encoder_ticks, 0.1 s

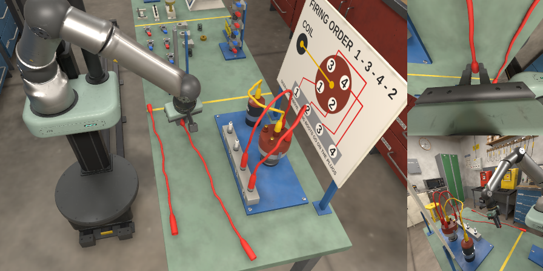R joints -29 40 39 102 -8 57 56, 236 429 52, -36 -5 -93, 20 -98 -3, 17. Torso joints 471. Base. Camera 978 342 832, -64 14 -76, 21 98 1
1718,2507,2491,3214,1960,2695,2689,17,471,0,0,2048

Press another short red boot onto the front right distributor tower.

1695,2451,2481,3222,1921,2662,2701,0,471,0,0,2048
